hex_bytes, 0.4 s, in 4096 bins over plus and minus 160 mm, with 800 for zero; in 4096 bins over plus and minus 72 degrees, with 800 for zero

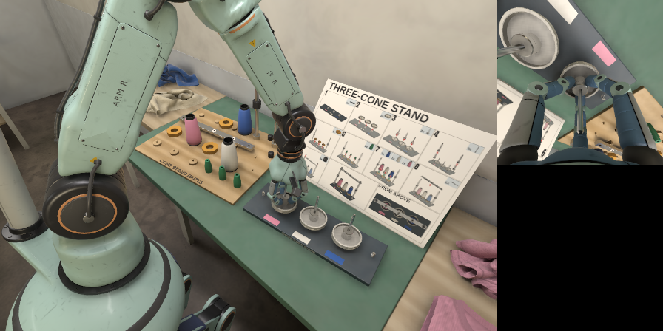R 91 564 505, 0 100 1, -91 0 41, 20, tips 0 -18 147, 16 9 147, -16 10 147. Base. Camera 1397, -1 66 75, 100 1 0

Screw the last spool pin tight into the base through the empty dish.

7FE80680080280AD5DFBD8008B17917207927648DC773766800800800
